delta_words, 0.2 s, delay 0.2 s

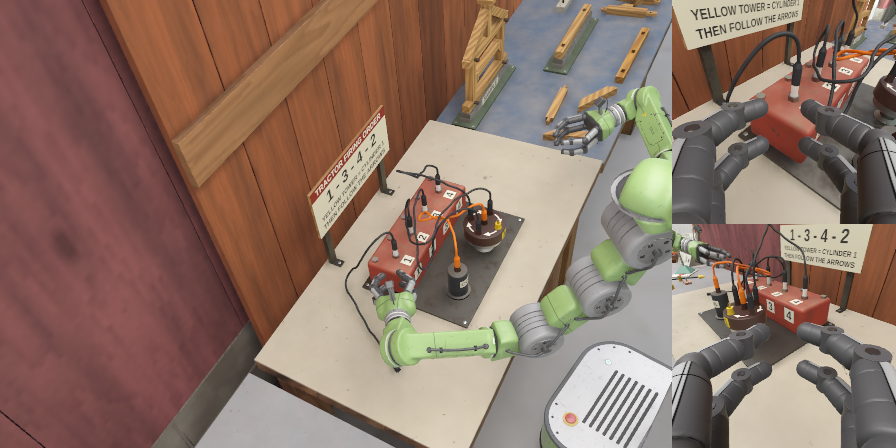R 445 1237 1373, -94 19 -29, -30 0 95, 21, tips 18 -19 147, 18 19 147, -18 19 147, -18 -19 147. L -64 1262 959, -5 30 95, 100 -5 7, 26, tips 19 21 147, 18 -21 147, -18 -21 147, -18 21 147. Base. Camera 1423, -12 73 68, 99 16 0

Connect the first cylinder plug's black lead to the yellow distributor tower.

R right 0 close 1t500499500i500501500m500500500r500500500 L left 11 down 21 near 27 tipnear 17 ccw 4 tipright 3 open 1t500500500i500500500m500500499r500500500 B500500500
